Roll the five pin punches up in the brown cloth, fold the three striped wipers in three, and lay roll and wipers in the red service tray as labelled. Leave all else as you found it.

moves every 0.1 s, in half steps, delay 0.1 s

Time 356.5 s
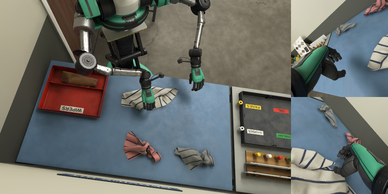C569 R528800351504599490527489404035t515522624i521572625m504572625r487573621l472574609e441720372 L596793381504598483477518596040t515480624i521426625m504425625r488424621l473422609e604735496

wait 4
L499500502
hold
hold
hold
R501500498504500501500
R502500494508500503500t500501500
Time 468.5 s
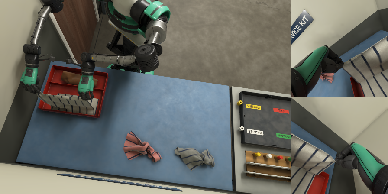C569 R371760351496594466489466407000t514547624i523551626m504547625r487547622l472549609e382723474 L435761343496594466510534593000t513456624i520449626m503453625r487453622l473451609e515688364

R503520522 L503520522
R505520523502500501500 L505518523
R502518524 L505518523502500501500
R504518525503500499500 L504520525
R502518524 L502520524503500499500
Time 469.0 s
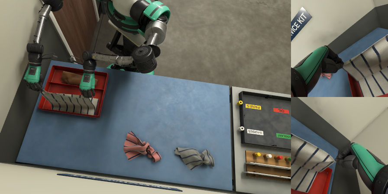C569 R372765356496595468489468406000t514547624i523551626m504547625r487547622l472549609e380725479 L435766349496594467510533594000t513456624i520449626m503453625r487453622l473451609e512690364

R504520525503500499500 L502518524
R502520524 L502518524503500499500
R503518527503500499500 L503518527e489502502
R503518529504500499500 L505518529502500501500e486502504
R505518529 L505516529502500501500
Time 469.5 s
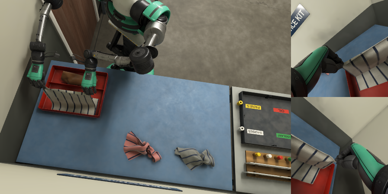C569 R373771364497595470489470405000t514547624i523551626m504547625r487547622l472549609e378727486 L436772356497595469511531594000t513456624i520449626m503453625r487453622l473451609e508693364

R505514529 L505516529
R505518529502500501500 L503518527503500499500
R502518524503500499500 L502518524504500499500
R502520518503500499500 L502520520
R502522511503500499500 L502522511
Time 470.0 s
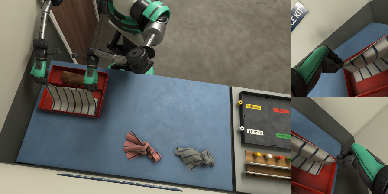C569 R373775370497596472489471405000t514547624i523551626m504547625r487547622l472549609e377728491 L437776363497596471511529595000t513456624i520449626m503453625r487453622l473451609e506695364

R502524507504500499500 L502524505503500499500
R501526503504500499500 L501526503504500499500
R502526501504500499500 L499526502506500500500
R500522500504500499500e500498494 L500520500
R500514500 L500512500e498502499
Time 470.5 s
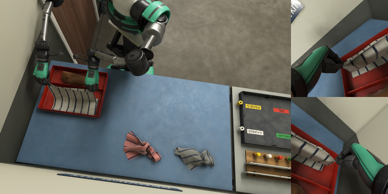C569 R374781372498597475489474404000t514547624i523551626m504547625r487547622l472549609e378730491 L437782365497597474511526596000t513455624i520449626m503453625r487453622l473451609e504699364

L500506500e497496501
hold
L500496500500500500500
hold
hold
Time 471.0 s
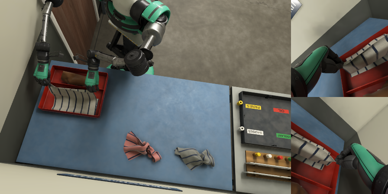C569 R374783372498597476488476404000t514547624i523551626m504547625r487547622l472549609e378729491 L437784365497597475511525596000t513455624i520449626m503453625r487453622l473451609e504699364

hold
hold
hold
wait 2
R499500504 L501500503
R500500506 L502500507502500501500
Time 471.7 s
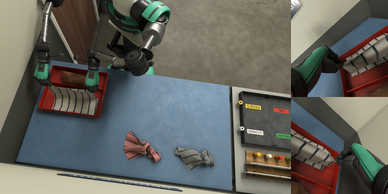C569 R374783372498597476488476404000t514547624i523551626m504547625r487547622l472549609e378730491 L437784365497597475511525596000t513455624i520449626m503453625r487453622l473451609e504699364

R502500513502500501500 L501500515
R504500518 L502500520503500499500
R503502522504500501500 L503500522503502499500
R503502522 L503502522503502499500
R503502522503500499500 L503502522504500499500
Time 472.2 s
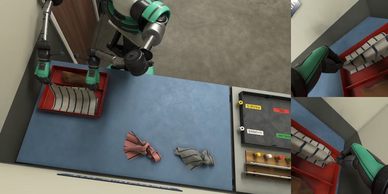C569 R374784376497597477489477403000t514547624i523551626m504547625r487547622l472549609e377729494 L437784368497597477511523597000t513455624i520449626m503453625r487453622l473451609e503699365

R503502522503500499500 L503504522
R500502523504500499500 L505502523503500499500
R503502522 L504502525503500499500
R503504522 L502502524
R503504522502500501500 L503504522503500499500
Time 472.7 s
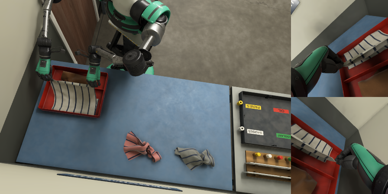C569 R374784382497598480489479403000t514547624i523551626m504547625r487547622l472549609e376729499 L438785374498598479511521597000t513455624i520449626m503453625r487453622l473451609e502700365

R501504522 L503506522e490500503
R503506522503500499500 L503506522504500499500e490500505
R503508522503500499500 L503506522
R503504522503500499500 L503506522
R505508521504500499500 L505508521
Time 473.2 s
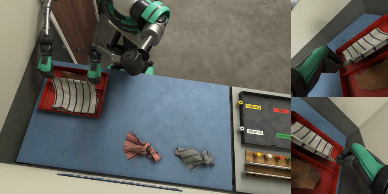C569 R375786387497598481488481403000t514547624i523551626m504547625r487547622l472549609e376729504 L439786380498598482511518598000t513455624i520449626m503453625r487453622l473451609e499701366

R503506520 L504506518502500501500
R503506516 L501504515
R501504509 L500504511
R501500504
hold
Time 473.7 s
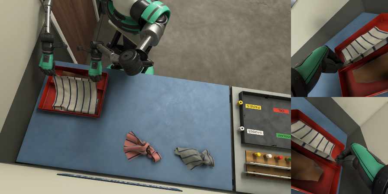C569 R376787392498598483488483402000t514547624i523551626m504547625r487547622l472549609e376728507 L439788385498598483511517598000t513455624i520449626m503453625r487453622l473451609e497703367

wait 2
R500500500
R499500497 L501498498
R500498494 L500496494
R500494487 L498494487
R498490480 L498492480
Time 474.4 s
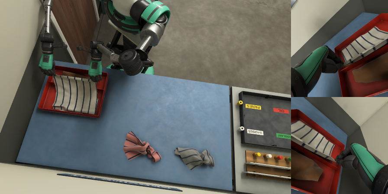C569 R376787391498599483488483402000t514547624i523551626m504547625r487547622l472549609e376729506 L439788384498598483511517598000t513455624i520449626m503453625r487453622l473451609e498703366

R498490476 L498490476
R499490472 L497490471
R497492471 L497492471
R497494471 L497496471
R495498471 L497498471e512490496
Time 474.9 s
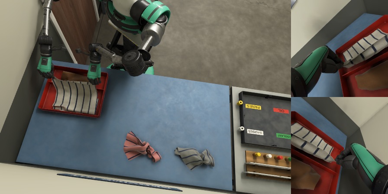C569 R375785385498599483489483402000t514547624i523551626m504547625r487547622l472549609e376729501 L438786378498598483511517598000t513455624i520449626m503453625r487453622l473451609e501701365

R495498471 L495498471
R495500471 L496500469
R495500471 L498500470
R497504471 L497502471
R499504472 L497504471
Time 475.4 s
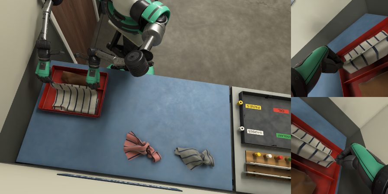C569 R374785378498599483488483402000t514547624i523551626m504547625r487547622l472549609e377730493 L438786370498598483512517598000t513455624i520449626m503453625r487453622l473451609e504700364

R497506473 L497508473
R496510475e507498473 L498510476
R498514476 L498514476
R498516476 L498518476
R497520478 L497520478
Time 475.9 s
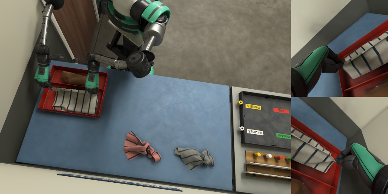C569 R373787371498599483489483402000t514547624i523551626m504547625r487547622l472549609e379730486 L437788363498598483512517598000t513455624i520449626m503453625r487453622l473451609e506701363

R497520478 L497518478
R497520478497500501500 L498518476
R497518478 L497518478498500499500
R497518478497500501500 L497516478
R497516478497500501500 L497518478497500501500
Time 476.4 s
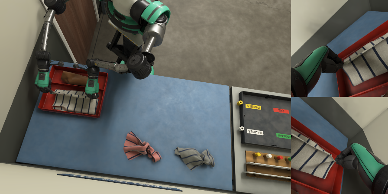C569 R373793364498598482489482402000t514547624i523551626m504547625r487547622l472549609e383733478 L436794357498598482512518598000t513455624i520449626m503453625r487453622l473451609e507705363

R497518478497500501500 L497518478
R497516478497500501500 L497518478497500501500e508524496
R497518478496502501500 L497516478e508526496
R497518478 L500518477498500499500
R497518478497500501500 L497518478496500501500
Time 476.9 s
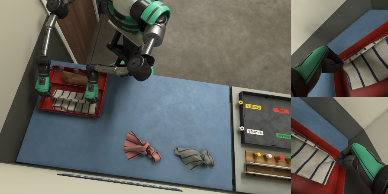C569 R372797359497598480488480403000t514547624i523551626m504547625r487547622l472549609e386735473 L435798351498598481512520597000t513455624i520449626m503453625r487453622l473451609e507709362

R497516478496500501500 L497518480
R497518478496500501500 L497518480496500501500
R497518478496500501500 L497518478496500501500
R497518478496500501500 L497518478496500501500e502522501
R497518480496500501500 L499516478496500501500e504528499
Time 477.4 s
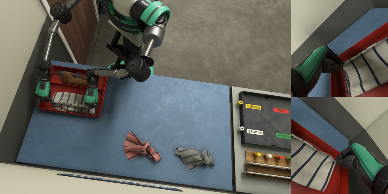C569 R371803352497597477489476403000t514547624i523551626m504547625r487547622l472549609e393739465 L435804345497597477512523597000t513455624i520449626m503453625r487453622l473451609e507713363

R498514482 L500514483e504522499
R500512489497500501500 L500510489497500501500
R498504493 L498504493
hold
R500500500
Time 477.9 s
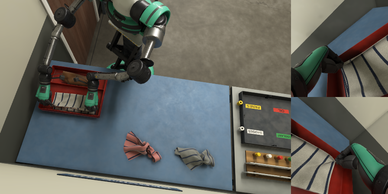C569 R371806349497597474489474404000t514547624i523551626m504547625r487547622l472549609e397740461 L434807341497597475511525596000t513455624i520449626m503453625r487453622l473451609e507717363

hold
hold
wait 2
R500502500498500499500 L501504498497500501500
R501506498496500501500 L499508496496500501500
R501510498496500501500 L499510496496498501500
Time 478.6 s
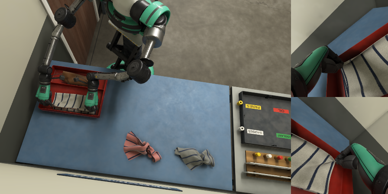C569 R371806349497596474489474404000t514547624i523551626m504547625r487547622l472549609e397741461 L434807341497597474511526596000t513455624i520449626m503453625r487453622l473451609e507717363

R499508497496500501500 L499508496496498501500
R499508496496500501500 L499508496494500500500
R501508498496500501500 L499508496494500500500
hold
hold
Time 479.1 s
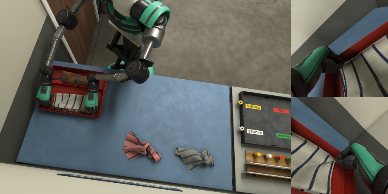C569 R371809348496595470489470405000t514547624i523551626m504547625r487547622l472549609e399743460 L434809340497595470511530595000t513455624i520449626m503453625r487453622l473451609e505719364

hold
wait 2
R501500498
R501498498
hold
R500498500
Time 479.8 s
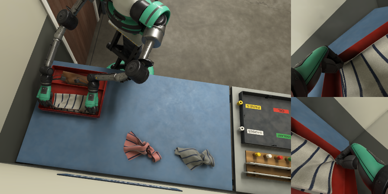C569 R371809348496595470489469405000t514547624i523551626m504547625r487547622l472549609e400743460 L434810340497595469511531595000t513455624i520449626m503453625r487453622l473451609e505719364

hold
hold
R500500506498500499500t503516493i497488495m501496498r500501500l500501500 L501498504t504484493i499512495m501504497r500499500l500499500
R502498513t502509497i498492497m501499499r500502500l500502500 L501498509499502502500t503491496i500507497m501501498r500498500l500497500
R502498513t502494500i500503499m500506500r500507500l501506500 L500496511t502505500i501496500m500492501r500493500l499493500
R500494506t502495500i500501500m500504500r500504500l500504500 L502494507t502503501i501498500m501495500r500495500l500495500
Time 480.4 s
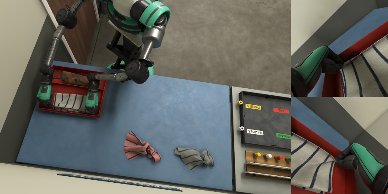C569 R371809349496595469489469406000t513547624i522551626m504548626r487549622l472551609e398743462 L434809341496595469511531594000t513456624i521449626m503452625r487451622l473449609e505719364

R500488500t502489500i499506499m500509501r500507500l500506500 L501488503t502510501i500492500m500493500r500493500l501494500
R496484499t501493500i499502499m500504500r500502500l500503500 L503484499t502506501i499497499m501496500r500496500l500497500
R497480497t501489500i499507499m500507500r500507500l500507500 L501480498t502511500i499492499m500490500r500492500l500493500
R497478497t500497500i500503500m500503500r500504500l500504500 L501478498t500503500i500497500m500496500r500497500l500496500
R496480494t500494500i500507500m500508500r500508500l500508500 L499480496t499505500i500494500m500493500r500493500l500492500
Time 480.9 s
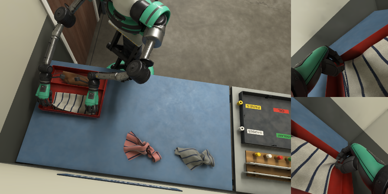C569 R370805349497595469489469406009t516534624i521559625m504557625r487558622l473560609e396742464 L434806341496595469511531594012t516467625i521440625m504441625r487441622l472440609e507718363

R494482494t499498500i500503500m500504500r500504500l500504500 L501482492t499502500i500498500m500497500r500496500l500495500
R494484492t499494500i500506500m500507500r500507500l500507500 L501484490t500505500i500495500m500494500r500493500l500493500e505486498
R494484492t500497500i500502500m500503500r500503500l500503500 L501484490t500502500i500498500m500498500r500498500l500498500e503484499
R496484492t500496500i500504500m500504500r500504500l500504500 L501484492t500503500i500497500m500497500r500497500l500497500
R496484494 L502484494t500502500i500498500m500498500r500498500
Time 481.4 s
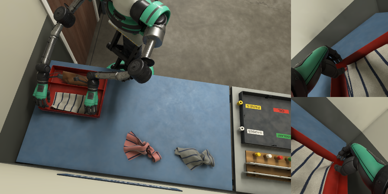C569 R369801347497595469489469406021t515528624i521565625m504565625r487566622l473568609e396740462 L435801339496595469511531594022t515471625i521435625m504435625r487434622l472432609e508715362

R499484497m500502500r500502500l500502500 L503484497t500502500m500498500l500498500
R499482497t500498501i500502501r500502500l500502500 L503482497t500502500i500498500m500498500r500498500l500498500
R500482500m500501500r500501500 L503482499m500499500
R500482500t500499500i500501500r500501500e487486506 L504482501m500499500
R499484502 L504482501t500501500
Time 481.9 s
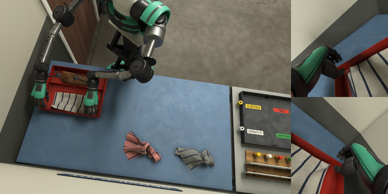C569 R369797346497595469489469406028t515525625i521568626m504568625r487569622l473571609e395738462 L435797338496595469511531594027t515474624i521432625m504432625r487431622l472429609e510712362

R499484502m500501500 L503482499t500501500i500499500m500499500r500499500l500499500
R501482503t500499500 L503482499
R501482503i500501500r500501500l500501500 L504482499t500501500
R499482502 L504480501
R502484501 L504482501
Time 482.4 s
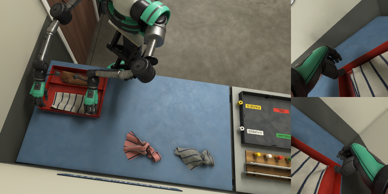C569 R368792347497595469489469406029t515525624i521569625m504569625r487569622l472571609e392735464 L436793338496595469511531594029t515475624i521431625m504431625r487430622l472429609e512710361

R502490501 L502488501
hold
hold
hold
R501494503503500499500 L510494497503496499500e504490499
R504486506504500499500 L524488491504494499500e516486497
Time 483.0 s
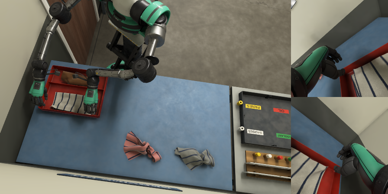C569 R369791347497595469489469406029t515525624i521569625m504569625r487570622l472572609e391735464 L436791338496595469511531594030t515475624i521431625m504431625r487430622l472429609e513709361

R511472510509500499500 L542480483508488501500e536482494
R516466514511500500500 L559476478513482500500
R521460514513500498500 L569474473515478499500
R522466516515502499500 L571480472515478499500
R524466517513502498500 L572488470513478498500
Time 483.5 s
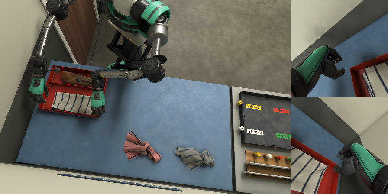C569 R372784350498597478489478403029t515525624i521569625m504569625r487570622l472572609e388730466 L450785333500598478497522598030t515475624i521431625m504431625r487430622l472429609e524705359

R523470519511504498500 L570496469511478500500e553496500
R523474519510506497500 L570500469510478501500e548498502
R523476519510508497500 L570506469509476503500t500499500i500499500r500501500e554498504
R523472519510508497500 L571508468508476503500i500501500m500501500
R526476517509508499500 L573512466508478503500l500501500
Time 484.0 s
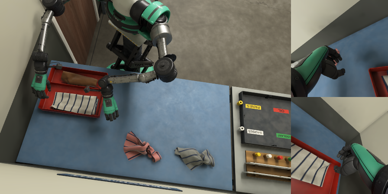C569 R378776355498599487483487402029t515525624i521569625m504569625r487570622l472572609e385724469 L468785326502599488477512597029t515475624i521431625m504431625r487431622l472429609e538704360

R527480520509508499500 L571518466508478503500
R527480520507508498500 L569520465508476503500
R525482519508508496500 L569526465508476501500
R524484521510508497500 L569530465508478501500i500501500m500501500r500501500l500501500e527508507
R526486522509508499500 L567534466508478503500t501496499e527512507
